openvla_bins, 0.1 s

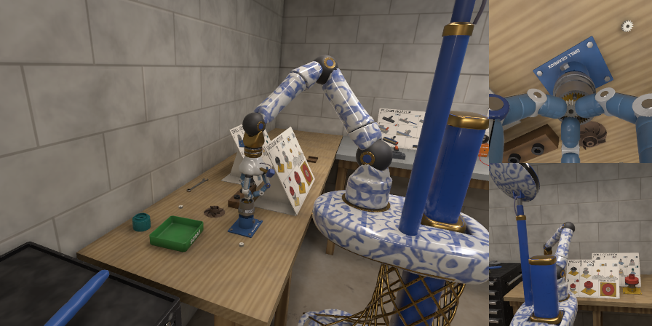R 24 115 990, -3 94 33, -99 2 -13, 11, tips 0 -13 132, 12 7 132, -12 7 132. Base. Camera 1416, 3 -95 -32

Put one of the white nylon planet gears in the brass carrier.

125 127 134 128 128 128 0 128 128 128 128 128 128 128 128 128 128 128 128
